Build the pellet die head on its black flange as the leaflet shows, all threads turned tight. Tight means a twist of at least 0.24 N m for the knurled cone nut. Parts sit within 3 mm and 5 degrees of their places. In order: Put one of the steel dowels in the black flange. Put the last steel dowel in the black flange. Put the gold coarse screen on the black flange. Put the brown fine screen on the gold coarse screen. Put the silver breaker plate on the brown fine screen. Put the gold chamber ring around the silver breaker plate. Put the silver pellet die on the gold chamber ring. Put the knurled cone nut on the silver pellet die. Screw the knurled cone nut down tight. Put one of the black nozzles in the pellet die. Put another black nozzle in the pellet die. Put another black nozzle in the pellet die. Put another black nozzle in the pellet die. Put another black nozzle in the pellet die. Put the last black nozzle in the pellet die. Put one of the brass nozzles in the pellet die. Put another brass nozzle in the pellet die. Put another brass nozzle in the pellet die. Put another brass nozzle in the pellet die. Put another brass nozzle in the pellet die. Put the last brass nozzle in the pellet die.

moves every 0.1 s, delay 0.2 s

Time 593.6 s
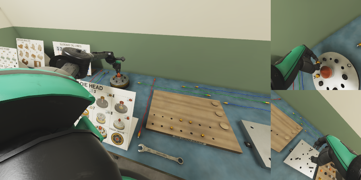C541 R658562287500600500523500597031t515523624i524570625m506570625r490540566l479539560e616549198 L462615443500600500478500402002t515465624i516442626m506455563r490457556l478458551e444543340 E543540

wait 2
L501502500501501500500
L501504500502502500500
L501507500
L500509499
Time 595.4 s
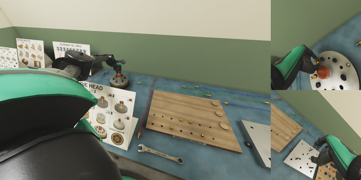C541 R658563287500600500523500597031t515523624i524570625m506570625r490540566l479539560e616549198 L463619443500600501476501403004t515467624i516440626m506455563r490457556l478458551e445545340 E543540

L504471496500499500500t500503500m500501507r500502506l500501504
L512465489500498500500m500503506r500501504l501501503
L523463480500496499500m500501507r500500503l501501506
L534468468500494499500m500500505r500500502
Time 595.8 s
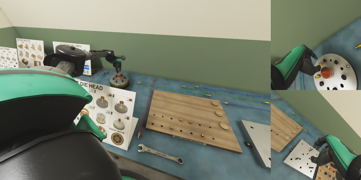C541 R658563287500600500523500597031t515523624i524570625m506570625r490540566l479539560e616549198 L464609442500600501477501403013t515473624i515433626m506456567r490460560l478460553e441540339 E543540

L542474459500492500500r500500502l501501504
L547482454500491500500m500500502r500500502l500500502
L548487451499491500500r500500502
L547494449499490500500r500500502l500500501
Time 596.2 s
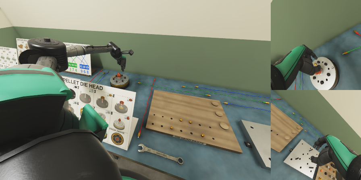C541 R658562287500600500523500597031t515523624i524570625m506570625r490540566l479539560e616549198 L478597429500600502486502401013t515473624i515433626m506457573r490460563l479461559e429533335 E543540

L546498448499490500500r500500502
L545502447499491500500e512494506
L544505446499491500500e518493508
L542507445499491500500e522492509
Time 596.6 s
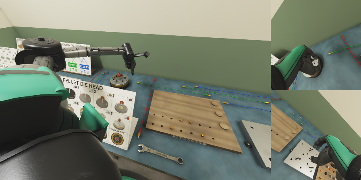C541 R658563287500600500523500597031t515523624i524570625m506570625r490540566l479539560e616549198 L495595411500600502498502400013t515473624i515433626m506457574r490460565l478461560e427532334 E543540

L540510444498490500500e529496512
L539509445499490500500e533495512
L539511444499490500500e538494512
L537513443499491500500e544496511
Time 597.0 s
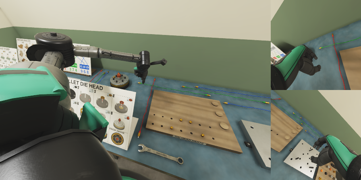C541 R658563287500600500523500597031t515523624i524570625m506570625r490540566l479539560e616549198 L514597387500600502513502401013t515473624i515433626m506457574r490460566l478461560e435529337 E543540

L536514443498491500500e548501510
L534515443499491500500e551502507
L533517443499491500500e553505503
L531520442499491500500e556506499
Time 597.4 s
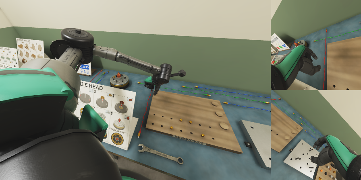C541 R658563287500600500523500597031t515523624i524570625m506570625r490540566l479539560e616549198 L529603364500600501526501403013t515473624i515433626m506457574r490460566l478461560e452528342 E543540

L530520443499491500500e558508494
L527523444499491500500e554513491
L524524447499492500500e549518488
L518525456499493500500
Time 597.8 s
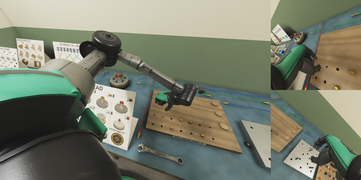C541 R658563287500600500523500597031t515523624i524570625m506570625r490540566l479539560e615549198 L541610343499600501537501407013t515473624i515433626m506457574r490460566l478461560e475530342 E543540

L513522467500495500500
L508520480500497499500
L504516489
L501509496
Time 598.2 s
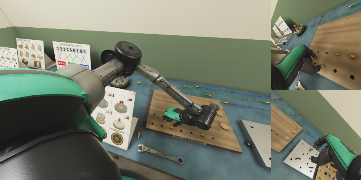C541 R658562287500600500523500597031t515523624i524570625m506570625r490540566l479539560e615549198 L549619325499600501546501411013t515473624i515433626m506457574r490460566l478461560e492538337 E543540

hold
hold
L499508500t500498500i500504499
L499515500t500496500i501506499
L499514500
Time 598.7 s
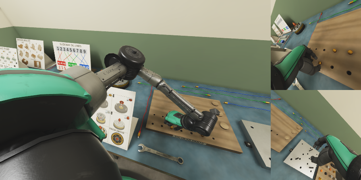C541 R658562287500600500523500597031t515523624i524570625m506570625r490540566l479539560e616549198 L550624322500600501547501412013t515473624i515433626m506457574r490460566l478461560e495541335 E543540

L500507500t500496500i500504500
Lt500497500
Lt500497500i500503500
L500501500500500501500t500496500i501504500
